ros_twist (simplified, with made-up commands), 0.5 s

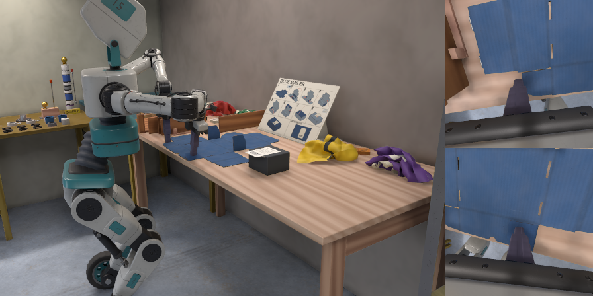R 353 -137 20, -5 26 -96, 21 -94 -26, 0. L 291 126 13, 0 -1 -100, 22 -98 1, 0. Base. Camera -41 -1755 536, 30 91 -29, 95 -31 -2

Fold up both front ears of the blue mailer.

right_twist: {linear: {x: 0.000, y: 0.002, z: 0.000}, angular: {x: 0.00, y: 0.00, z: 0.00}}
right_gripper: {position: 0.000}
left_twist: {linear: {x: 0.011, y: -0.051, z: 0.082}, angular: {x: -0.58, y: -0.12, z: 0.01}}
left_gripper: {position: 0.000}
cmd_vel: {linear: {x: 0.000, y: 0.000}, angular: {z: 0.000}}
